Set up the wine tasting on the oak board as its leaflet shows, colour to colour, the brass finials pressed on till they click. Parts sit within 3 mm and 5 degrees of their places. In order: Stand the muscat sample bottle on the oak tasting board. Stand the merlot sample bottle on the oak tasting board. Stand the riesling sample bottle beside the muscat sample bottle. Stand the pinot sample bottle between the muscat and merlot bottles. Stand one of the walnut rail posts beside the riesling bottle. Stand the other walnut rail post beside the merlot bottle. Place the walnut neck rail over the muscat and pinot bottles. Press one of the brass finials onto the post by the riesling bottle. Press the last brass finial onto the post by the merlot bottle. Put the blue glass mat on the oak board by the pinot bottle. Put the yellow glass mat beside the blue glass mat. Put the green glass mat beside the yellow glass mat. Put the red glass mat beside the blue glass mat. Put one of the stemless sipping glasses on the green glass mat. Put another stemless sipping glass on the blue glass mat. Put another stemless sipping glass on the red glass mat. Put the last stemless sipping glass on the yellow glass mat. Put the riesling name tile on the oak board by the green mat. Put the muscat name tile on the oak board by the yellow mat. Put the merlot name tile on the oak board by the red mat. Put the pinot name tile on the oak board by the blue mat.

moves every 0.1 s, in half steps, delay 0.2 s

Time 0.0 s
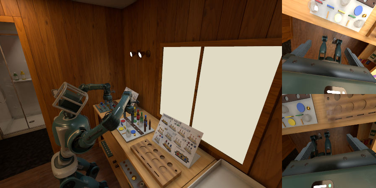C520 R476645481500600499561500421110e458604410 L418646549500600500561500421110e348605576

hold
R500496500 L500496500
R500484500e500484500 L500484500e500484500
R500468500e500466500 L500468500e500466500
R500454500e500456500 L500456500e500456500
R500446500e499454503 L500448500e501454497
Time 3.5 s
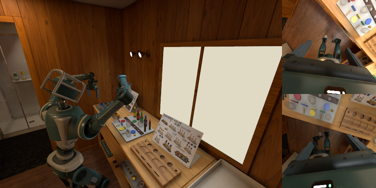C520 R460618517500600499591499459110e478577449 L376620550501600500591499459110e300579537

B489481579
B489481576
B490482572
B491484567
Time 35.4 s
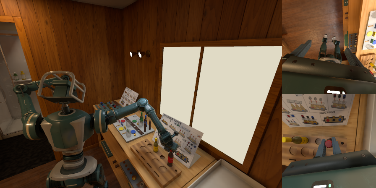C520 R558683435532587538576500435020e505606474 L335620526500600500599500516110e278579478

R499518503
R500518500
R500520500
R500520500
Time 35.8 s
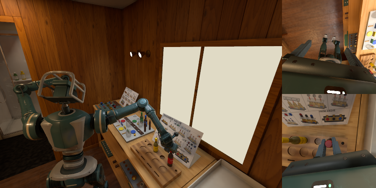C520 R558687435531588536576500435020e505607474 L335620526500600500599500516110e278579478

hold
hold
R500500500
hold
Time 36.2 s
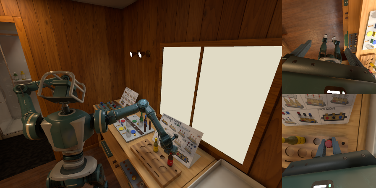C520 R558690435531588536576500435020e506608473 L335620526500600500599500516110e278579478

R500502500500500500520
hold
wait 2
R498496501
R498482501
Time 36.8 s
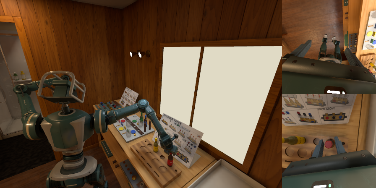C520 R558690435531588536576500435040e506609473 L335620526500600500599500516110e278579478

R499462503
R495436512500502500500
R488420527
R475428553499502503500
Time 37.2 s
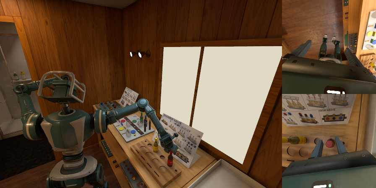C520 R558685436531588536576500435040e504605476 L335620526500600500599500516110e278579478

R464448575499504503500
R459472587499506503500e437442563
R456490593499506503500e433452560
R455500596497504504500e431464561
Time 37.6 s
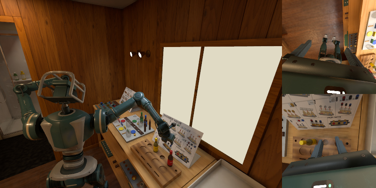C520 R552671448532588535574500432040e493592488 L335620526500600500599500516110e278579478

R455502596497504504500
R455500596499504503500
R455500596499504503500
R455500596499506503500
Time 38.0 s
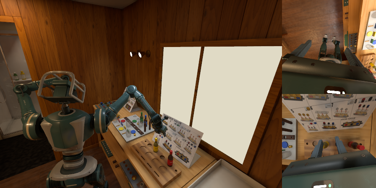C520 R543671469532589532571500429040e477586502 L335620526500600500599500516110e278579478

R455500596497506504500
R454500594497504504500e415496540
R456500593499504503500e416498533
R456500593499506503500e416506531
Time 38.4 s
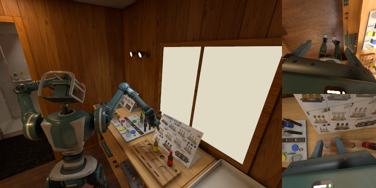C520 R533670490532590529568500426040e458585513 L335620526500600500599500516110e278579478

R455500596499506503500e417512528
R455500596499504503500e420516524
R457502595497504504500e426520519
R460504598497506504500e434524516
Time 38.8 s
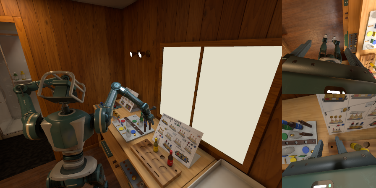C520 R524670511532591527564501423040e440587519 L335620526500600500599500516110e278578478

R463504598499506503500e442528514
R466506599498504501500e450532514
R471508601499504503500e462536514
R474508601499506503500e474538515
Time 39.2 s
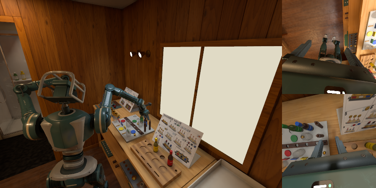C520 R516671533531592524561500421040e427593522 L335620526500600500599500516110e278579478

R479510601497506504500e483540514
R481512602499506503500e495544516
R486514602499506503500e507546517
R487516601499506503500e516546516
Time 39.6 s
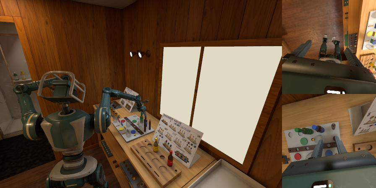C520 R511673555531593522558500419040e423603526 L335620526500600500599500516110e278579478

R488516603498506501500e528548517
R489518600498506501500
R490522593499504503500
R493526566501504502500
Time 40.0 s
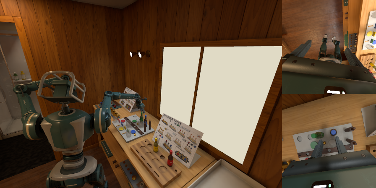C520 R508677578531593519554499416040e428614529 L335620526500600500599499516110e278579478

R498524538
R500514516
R500504504
hold
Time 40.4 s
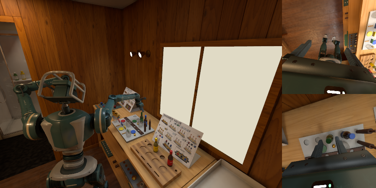C520 R507682590530594518552499415040e434621530 L335620526500600500599500516110e278579478

hold
R500510500
R499524498
R499540498498500501500
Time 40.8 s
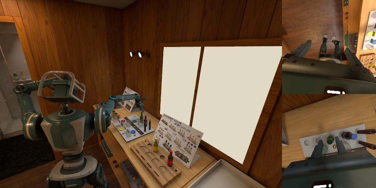C520 R507682590530594518552500415040e434621530 L335620526500600500599500516110e278579478

R500546500
R503538501e506516499
R500524500e504504500
R498510501e499502498
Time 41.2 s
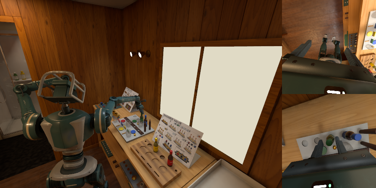C520 R507691590530594517552499415040e435626531 L335620526500600500599500516110e278579478

hold
R500500500
hold
R500500500500500500460
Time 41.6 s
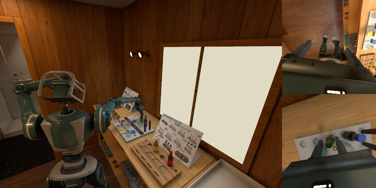C520 R507693590530594518552499415040e436626531 L335620526500600500599500516110e278579478

hold
R500500500
hold
hold
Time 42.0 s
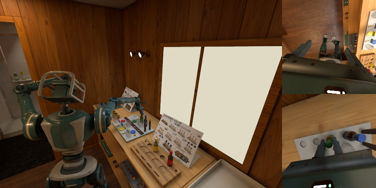C520 R507693590530594518552499415020e436626531 L335620526500600500599500516110e278579478

hold
R500498500
R500490500
R500478500
R500462500
R499450498
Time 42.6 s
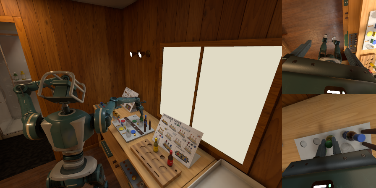C520 R507691590530594518552499415020e435625531 L335620526500600500599500516110e278579478

R499456498
R500470500
hold
hold
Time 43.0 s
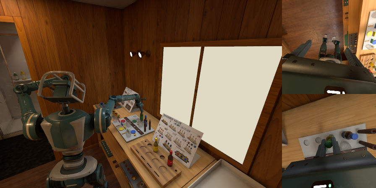C520 R507683590530594518552499415020e434621530 L335620526500600500599500516110e278579478

R500498500
hold
R500494500
R500480500
R500460496
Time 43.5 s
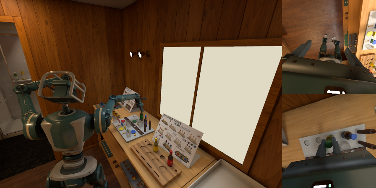C520 R507682590530594518552499415020e435621530 L335620526500600500599500516110e278579478

R495434482e483454494
R494418464500498500500e471440489
R487432436e450440484
R483462411e436448480
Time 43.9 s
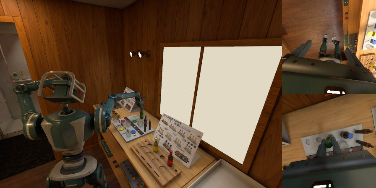C520 R506672588530594518552500415020e431612529 L335620526500600500599500516110e278579478

R480488399e435458479
R481506396e443466479
R480514394498498501500
R480516394
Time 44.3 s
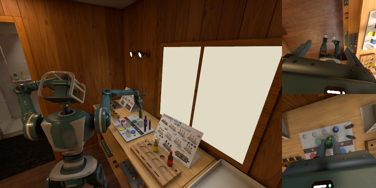C520 R503665568530594518553500415020e418602525 L335620526500600500599500516110e278579478

R485514394
R488514392e482472480
R497516392e497468483
R505516394e514470488
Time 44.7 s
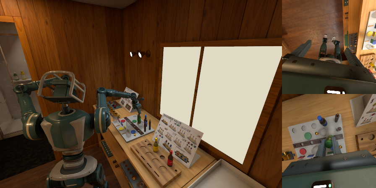C520 R499668545529594518554500416020e410596520 L335620526500600500599500516110e278579478

R518518396499498503500
R529518399
R542518403
R551518407
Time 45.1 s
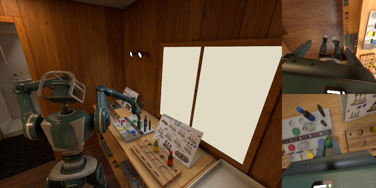C520 R500672522527594518555500416020e418590519 L335620526500600500599500516110e278579478

R558518411
R562518415499498498500e609492494
R564522418
R561526425
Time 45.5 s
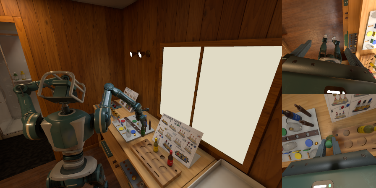C520 R511676502527595518555500416020e439588519 L335620526501600500599499516110e278579478

R542526444498500501500
R524524469
R509514488
hold
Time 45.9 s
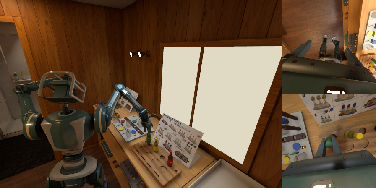C520 R522682488526595518556500417020e457590517 L335620526500600500599500516110e278579478

hold
hold
R499508498502500499500
R498516497501500497500
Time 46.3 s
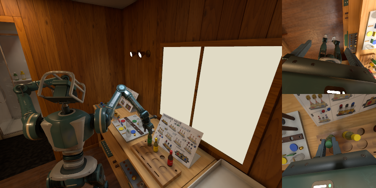C520 R523683487527595517556500417020e458591517 L335620526500600500599500516110e278579478

R499518498
R500518500
R500520500
R500518500
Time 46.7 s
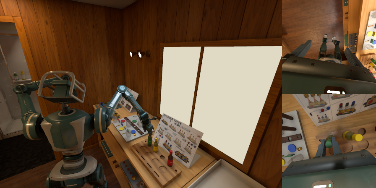C520 R523687487528594518556499417020e459593517 L335620526500600500599500516110e278579478

R500512500
Re504496495
hold
hold
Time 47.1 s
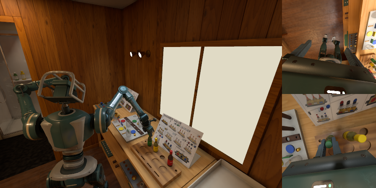C520 R523690487528594518556499417020e461594517 L335620526500600500599500516110e278579478

R500502500500500500520
hold
hold
hold
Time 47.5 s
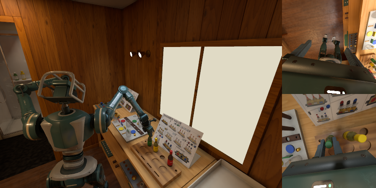C520 R523690487528594518556499417033e461593517 L335620526500600500599500516110e278579478

R500496500
R500482500
R499464503
R497438515
